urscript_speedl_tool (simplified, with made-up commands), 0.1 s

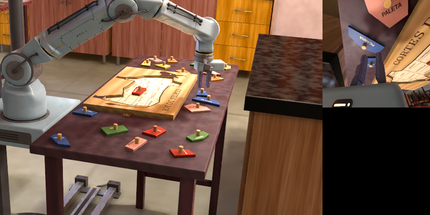R 171 505 1633, -1 100 0, -96 -1 -27, 20. Base. Camera 575, 2 35 94, 100 -5 0

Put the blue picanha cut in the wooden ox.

speedl(in_tool([0.015, -0.029, 0.044, -0.02, -0.01, -0.03]), a=5)
rq_move(183)
set_base([0.000, 0.000, 0.00])
